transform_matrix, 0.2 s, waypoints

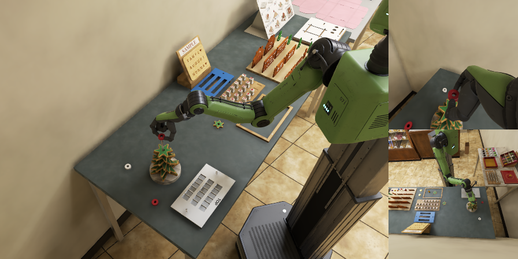R 625 -236 233, 30 30 -90, 72 -70 0, 14, tips 17 25 106, 18 64 108, 6 44 69, -10 41 60. Base. Camera 668 526 1159, -15 -64 -76, -98 22 1
matrix: 0.632 0.715 0.298 0.625 0.647 -0.699 0.304 -0.236 0.426 0.000 -0.905 0.233; gripper: 0.014; thumb: 0.017 0.025 0.106; index: 0.018 0.064 0.108; middle: 0.006 0.044 0.069; ring: -0.010 0.041 0.060
base: 0.000 0.000 0.000

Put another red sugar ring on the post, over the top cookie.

matrix: 0.632 0.715 0.297 0.626 0.647 -0.699 0.305 -0.235 0.426 0.000 -0.905 0.231; gripper: 0.012; thumb: 0.017 0.026 0.106; index: 0.018 0.062 0.107
